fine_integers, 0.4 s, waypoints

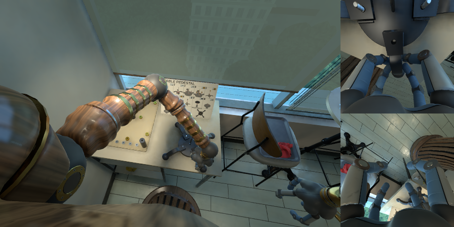R 305 -500 1133, 0 0 -100, 0 100 0, 80, tips 0 -50 179, 50 0 179, 0 50 179, -50 0 179. L 422 -85 906, 8 3 -100, 99 -9 8, 30, tips 0 27 177, 23 -11 175, 9 -23 175, -21 11 173. Base. Camera 103 16 1902, 52 17 -84, 31 -95 0
30529,-50012,113287,-5,-31388,-19,7960,0,-4966,17915,4951,2,17911,2,4954,17909,-4954,2,17910,42215,-8495,90622,22938,20990,1272,3027,0,2675,17650,2288,-1099,17462,921,-2312,17488,-2079,1116,17308,0,0,0

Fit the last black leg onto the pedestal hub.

30362,-49995,113333,-8,-31407,-22,7944,0,-4960,17918,4960,2,17923,1,4963,17921,-4963,3,17922,42119,-8446,90664,22901,21001,1272,5477,0,3722,17842,3618,-290,17816,166,-3756,17845,-4011,309,17834,-16,-1,-4
